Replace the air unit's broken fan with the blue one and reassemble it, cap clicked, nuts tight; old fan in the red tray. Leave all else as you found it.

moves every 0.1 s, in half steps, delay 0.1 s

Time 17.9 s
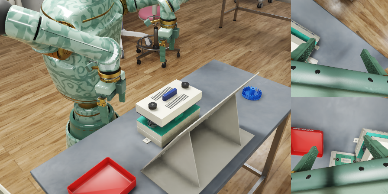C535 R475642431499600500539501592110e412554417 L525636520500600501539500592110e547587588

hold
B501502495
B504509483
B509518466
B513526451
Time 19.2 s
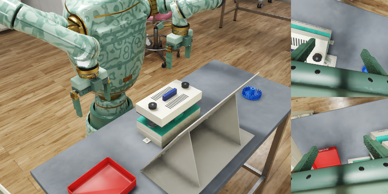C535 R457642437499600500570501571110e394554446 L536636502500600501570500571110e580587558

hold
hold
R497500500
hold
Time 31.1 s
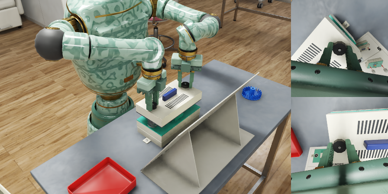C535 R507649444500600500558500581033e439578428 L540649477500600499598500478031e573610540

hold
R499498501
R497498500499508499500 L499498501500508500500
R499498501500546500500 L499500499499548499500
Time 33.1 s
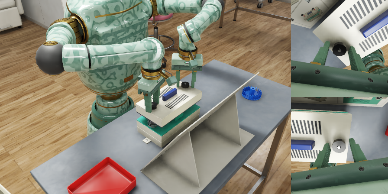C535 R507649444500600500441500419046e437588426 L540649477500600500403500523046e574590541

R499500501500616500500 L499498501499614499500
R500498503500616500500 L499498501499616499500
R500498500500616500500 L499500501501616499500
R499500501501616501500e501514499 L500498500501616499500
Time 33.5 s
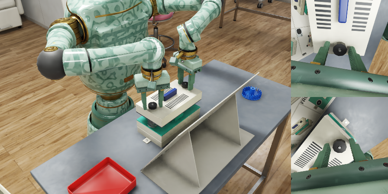C535 R507649444500600500400500490046e438592425 L540649477500600500452500588046e573586541

R499500501501614501500 L500498500500616500500
R499498501500614500500 L500498503500616500500
R499498501500610500500 L500498503499610499500
R500500500500588500500 L499500501499586499500
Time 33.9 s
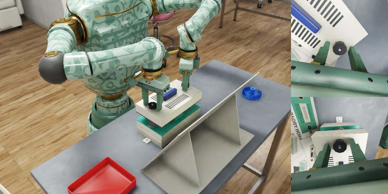C535 R507649444500600500426500567046e438595425 L541649477500600500533500594046e572582541

R500500500500560500460 L497498500500560500460
R499500501500530500460 L500498500500530500460
R499498501500510500460 L501498501500510500465
R501498499500500500490
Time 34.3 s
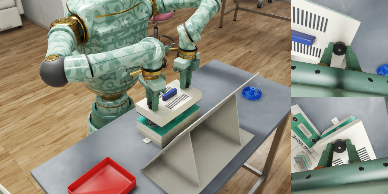C535 R507649444500600500456500590031e438598425 L540649477500600500565500576029e572581541

R501498499500492500490 L500500500500492500500
R501498499499452499490 L500500500500452500500e503510500
R500498500499410499500 L500500500500410500500
R500498500499388499500 L500500500500388500500
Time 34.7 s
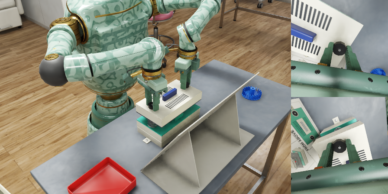C535 R507649444500600500437500578031e438597425 L540649477500600500547500588029e572582541

R500498500499384499500 L500500500501386501500
R500498500499384499500 L500500500500384503500
R500498500499384499500 L500500500500384503500
R500498500499384499500 L500500500500384503500
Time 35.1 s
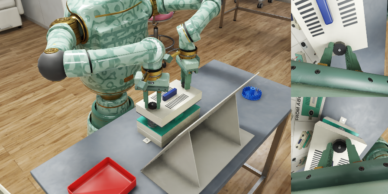C535 R507649444499600500400499506031e438593425 L540649478500600500466500594029e573584541

R500498500499384499500 L499500499499384501500e506524500
R500498500500384497500 L499500499499384501500
R500498500500384497500 L500500497499384501500
R500498500500384497500 L500500497499384501500
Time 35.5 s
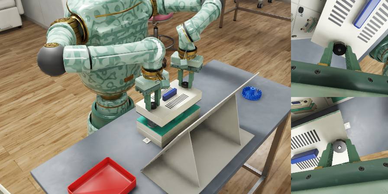C535 R507649444499600500429499430031e438589425 L540649478501600500407500538029e573588541

R500498500499384499500 L500500497499384501500
R499498499499384499500 L500500497499384501500
R499498499499384499500 L500500497497384503500
R499498499499386499500 L500500497499384501500
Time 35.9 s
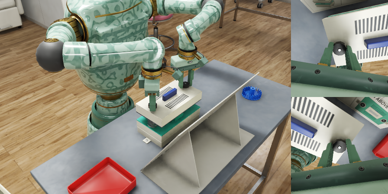C535 R507649444500600500505500400031e438586426 L540649478500600501410501456029e574591541

R499498499499386499500 L501500499499384501500
R499498499499384499500e500478506 L501500499499384501500e504532502
R499498499497384500500 L501500499497384500500
R499500499497384500500 L501500499497384500500
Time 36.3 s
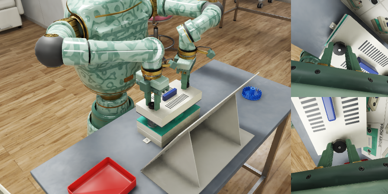C535 R507649444500600501578500437031e438583427 L540648477500600501472501404029e574596540

R499500499499384499500 L501500499497384500500
R499500499499384499500 L501500499497384500500
R499500499499384499500 L501500499497384500500
R500500497497384497500 L501500499499384499500
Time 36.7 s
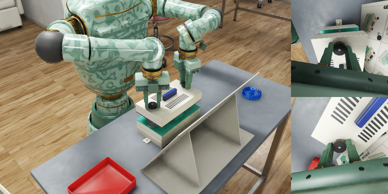C535 R507649444499600501599501516031e438580428 L540648477500600501553501415029e574602540

R500500497497390497500 L500500500499390499500
R500500497499412499500 L500500500499412499500
R500500497499440499500 L500502500500440500500
R500500497499470499500 L500502500500470500500
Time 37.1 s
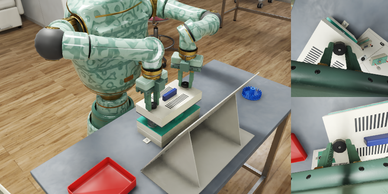C535 R507649444500600500565500576031e439578428 L540648477499600500595501470029e573607540

hold
hold
R501500499500500500515 L500502500499500499517
hold
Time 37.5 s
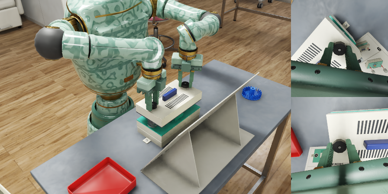C535 R507649444500600500558500581033e439578428 L540648477500600500598501478029e573607540

L500500500500502500500
R499498501 L499498501
R499498501499508499500 L499498501500508500500
R499498501500548500500 L499498501500546500500e500496500
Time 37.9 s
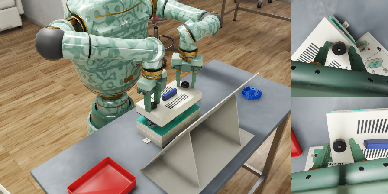C535 R507649444500600500559500581046e439578428 L540649477500600500597500478046e573608540

R499500501500590500500 L499498501499590499500
R500500500500610500500 L500498500499612499500
R500498500500614500500 L500498500500616500500
R499498501501616499500 L500498500500616500500
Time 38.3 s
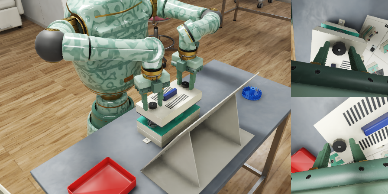C535 R507649444500600499595500531046e438579428 L540648477500600500565500424046e574605540

R499500501501616499500 L499500501500614500500
R499498501500616500500 L499500501499614499500
R500498500500616500500 L500498503499616499500
R500498500500616500500 L501498501500616500500
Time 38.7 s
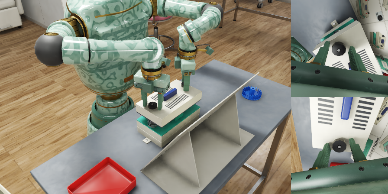C535 R507649444500600500586500450046e438582427 L540649477500600500488500401046e574598540

R499500501501616499500e499506499 L500498500500616500500
R499500501501616499500 L499498501500616500500
R499498501500616500500 L499498501499614499500
R499498501501614501500 L500498500499614499500
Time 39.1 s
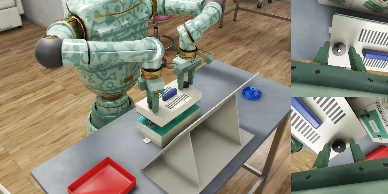C535 R507649444500600500520500402046e438584426 L540649477500600500418500443046e574593541

R500500500501614501500 L500498500500616500500e499486501
R500500500500616500500 L499500501500616500500
R500498500500616500500 L499498501500616500500
R499498501500616500500 L500498503499616499500
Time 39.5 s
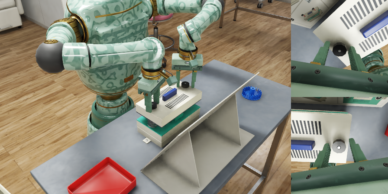C535 R507649444500600500441500419046e438587426 L540649477500600500403500523046e574589541

R499500501500616500500 L499498501499616499500
R500500503500616500500 L500498500500614500500
R500500503500614500500 L500498500500614500500
R500500500500614500500 L500498500500616500500
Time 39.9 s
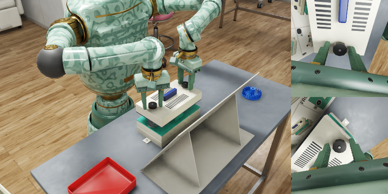C535 R507649444500600500400500490046e438590425 L540648477500600500452500588046e573585541

R500498500501616499500 L499500501499616499500
R499498501501616499500 L500500503500616497500
R499500501501610501500 L499498501501612499500
R499500501501588501500 L500498500501588499500
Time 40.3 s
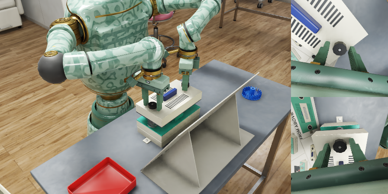C535 R507649444500600500426501567046e437595425 L540649478500600500533500594046e572582541

R500498500500560500460 L500498500500558500460
R500498500500530500460 L500500503500530500460
R499498501500510500465 L500500503500510500460
L499500501500500500490
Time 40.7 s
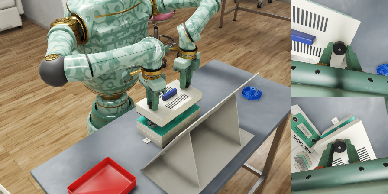C535 R507649444500600500456500590029e438597425 L540648477500600500565500576031e572581541

R501498499500490500500 L499500501500492500490
R501498499499452499500 L499500501500452500490
R501498499499410499500 L499500501500410500500e506518500
R500498500499388499500 L499500501499388501500
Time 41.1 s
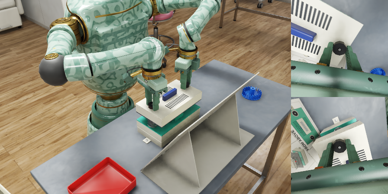C535 R507649444500600500438500578029e438597425 L541648477500600500547500588031e572581541

R500498500499382499500 L499500501500384503500
R500498500499382499500 L497500500500384503500
R500498500499384499500 L499500499499384501500
R500498500499384499500 L499500499499384501500
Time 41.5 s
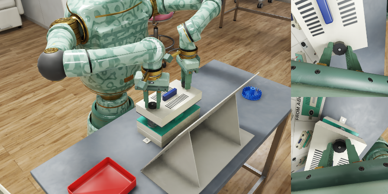C535 R507649444499600500400499506029e438593425 L541648478500600500467500594031e573584541

R500498500499384499500 L499500499499382501500
R500498500499384499500 L499500499499382501500
R500498500499384499500 L500500497499384501500
R500498500500384497500 L500500497499384501500
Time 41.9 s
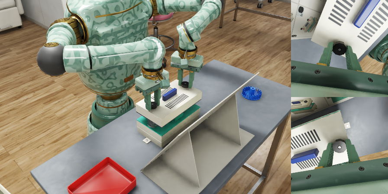C535 R507649444499600500429499429029e438589426 L540648478500600500407500538031e573587541

R499498499500384497500e498478504 L500500497499384501500
R499498499499384499500 L500500497499384501500
R499498499499386499500 L502500496499384501500
R499498499499386499500 L502500496499382501500e504528502
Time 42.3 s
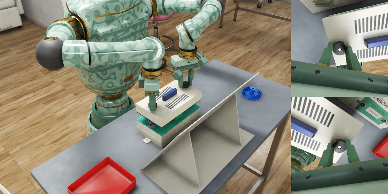C535 R507648444500600500505500400029e438585426 L540648478500600501410501457031e574590541

R499498499499384499500 L502500496499382501500
R499498499497384500500 L502500496499384501500
R499500499497384500500 L503500497497384500500
R499500499499384499500 L503500497497382500500
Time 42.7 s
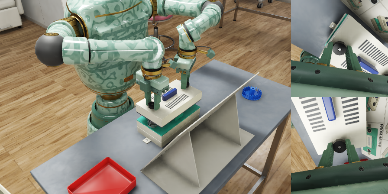C535 R507648444500600500578500437029e438582427 L540648477500600501471501404031e574595541

R499500499499384499500 L503500497499382501500
R499500499499386499500 L501500499500384500500e499534499
R499500499499386499500 L501500499500384500500
R500500497497384497500 L503500500500382500500
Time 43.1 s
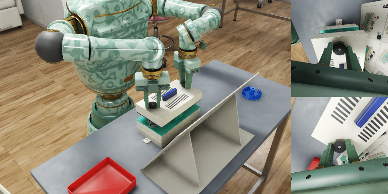C535 R507648444499600501599501515029e438580428 L540648477500600500552501415031e574601540

R500500497497388497500 L503500500500388500500
R500500497497412497500 L501502501500412500500
R500500497499440499500 L500502500500440500500
R500500497499470499500 L500502500500470500500
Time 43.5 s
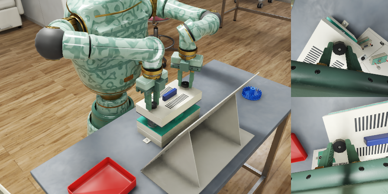C535 R507648444499600500565501576029e439578428 L540648477500600500595500470031e573606540

L500502500500490500500
hold
hold
R501500499500500497517 L501502501500500500515
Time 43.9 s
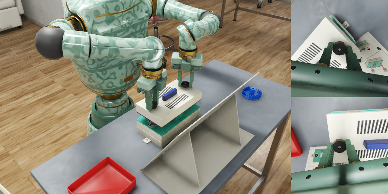C535 R507648444499600500558501581029e439577428 L540648477500600500598500478031e573607540

hold
hold
R499498501
R499498501500526500500 L499498501500526500500
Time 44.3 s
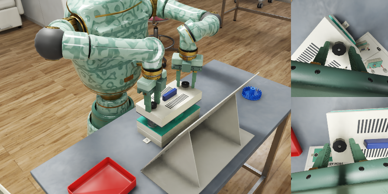C535 R507648444500600500558500581046e439578428 L540648477500600500598500478046e573608540

R499498501500570500500 L499498501500570500500
R499500501500604500500 L500498500499604499500
R499498501500614500500 L499498501499614499500
R500498500500616500500 L499498501500616500500
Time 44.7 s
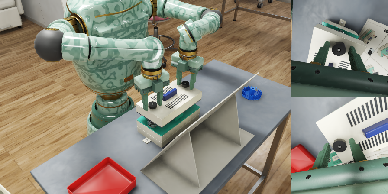C535 R507648444500600499592500540046e438579428 L540648477500600500573500431046e574604540

R500500500501616499500 L500498500500616500500
R500500500501616499500e499504499 L500498500500616500500
R499500501501616501500 L499498501499614499500
R500498503501616501500 L500498503499614499500
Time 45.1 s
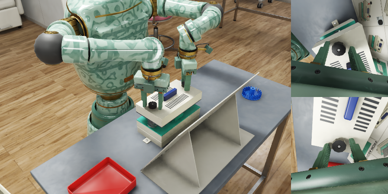C535 R507648443500600500591500459046e438581427 L540648477500600500498500400046e574598540

R500498503500614500500 L501498501500616500500
R499498501500614500500 L500498500500616500500e499484501
R499500499500616500500 L500498500499616499500
R500500500500616500500 L499500501499616499500
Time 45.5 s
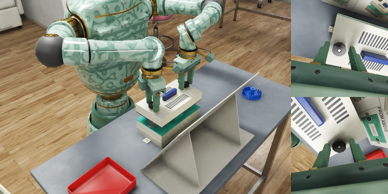C535 R507648444500600500531500405046e438583427 L540648477500600500424500435046e574593541

R499500501500616500500 L499500501500616500500
R499498501500616500500 L499498501500614500500
R499498501500616500500 L500498500500614500500
R500498500500614500500 L500498500499616499500
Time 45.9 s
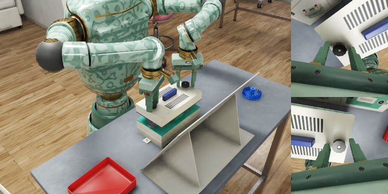C535 R507648444500600500449500414046e438586426 L540648477500600500401500512046e574589541

R500500500500614500500 L499498501499616499500
R499500501500616500500 L499498501500616500500
R499500501500616500500 L500498500500616500500
R499498501501616499500 L501498501499616499500
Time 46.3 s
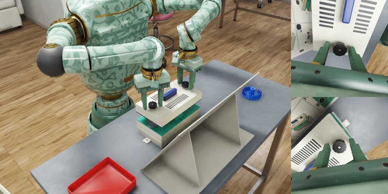C535 R507648444500600500402500480046e438589425 L540648477500600500443500582046e573585541

R500498500501616499500 L499500501499616499500
R500500500501616501500 L499500501501614499500
R499500501501616501500 L499498501501614499500e497492500
R500500503500600500500 L501498501500600500500
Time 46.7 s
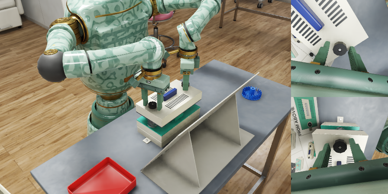C535 R507648443500600500420500560046e437594425 L540648477500600500523500597046e572582541

R500498503500572500500 L499498501500574500500
R499498501500542500460 L499498501500544500460
R500500500500518500460 L500500500499520499460
R500500500500506500460 L500500500500504500460
